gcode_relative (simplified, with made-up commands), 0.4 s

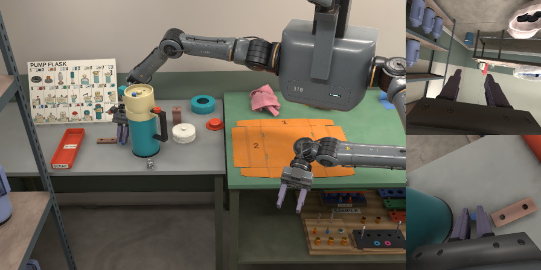R 241 -794 770, 53 7 -85, 13 -99 0, 17. L 537 20 924, 92 0 -39, 0 100 0, 49. Base. Camera 1534 189 1876, -75 -34 -57, -40 92 -3

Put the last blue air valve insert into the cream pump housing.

T1 G91 G1 X-0.4 Y-1.4 Z6.8 A0.0 B0.0 C0.0 S10.5
